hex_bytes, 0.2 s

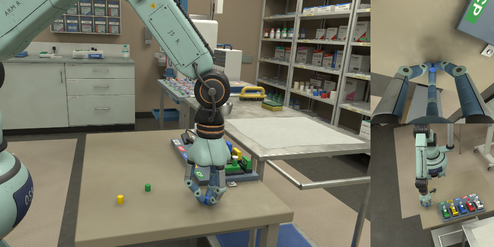R 62 356 626, 1 100 0, 100 -1 9, 9, tips 0 -11 147, 11 7 147, -12 7 146. Base. Camera 374, 1 28 96, 100 -4 0

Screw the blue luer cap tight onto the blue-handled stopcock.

800800800800800800FFF8008217ED7D77EA7E282A7EA7E8800800800
